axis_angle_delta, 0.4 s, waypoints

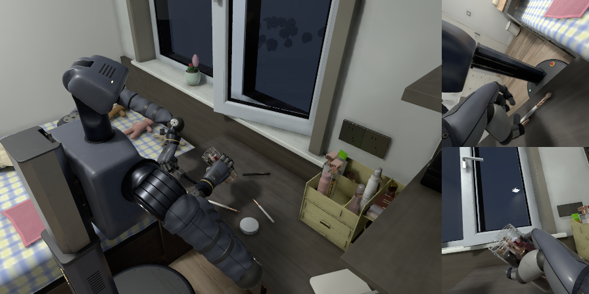R 467 -51 139, 73 59 -35, 65 -42 64, 36, tips 15 21 125, 20 81 127, 4 63 125, -13 79 122, -28 82 109. L 340 107 52, 0 -41 -91, 100 0 0, 10, tips 18 -29 106, 18 -65 108, 6 -43 74, -10 -41 66, -21 -39 59. Base. Camera -226 -704 880, 60 55 -57, 68 -74 0

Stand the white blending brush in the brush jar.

right position: 0.0 0.0 0.0; rotation: -0.95 0.31 -0.01 0.1; gripper: 2.0; thumb: -0.1 3.2 -0.8; index: 0.0 -1.0 0.0; middle: 0.0 -1.0 -0.3; ring: 0.0 0.0 0.0; little: 0.0 -0.7 0.1
left position: 0.2 1.8 -3.7; gripper: 1.0; thumb: 0.0 0.0 0.0; index: 0.0 0.0 0.0; middle: 0.0 0.0 0.0; little: 0.0 0.0 0.0
base: 0.0 0.0 0.0
